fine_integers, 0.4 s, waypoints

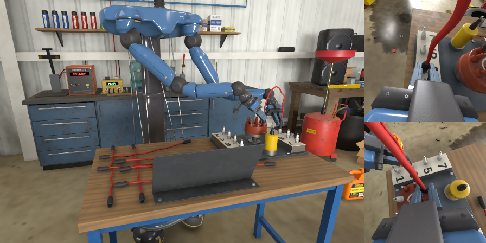R 598 303 175, 32 62 -71, 89 -46 0, 18. L 603 466 112, 68 -36 -64, -46 -89 0, 18. Base. Camera 1309 -729 515, -78 54 -30, 57 82 0
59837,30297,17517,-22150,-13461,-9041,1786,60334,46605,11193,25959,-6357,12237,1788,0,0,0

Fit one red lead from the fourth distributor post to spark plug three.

60275,30005,14214,-22563,-13691,-8424,39,60609,46701,8396,26321,-6436,11552,0,-9,-7,-5
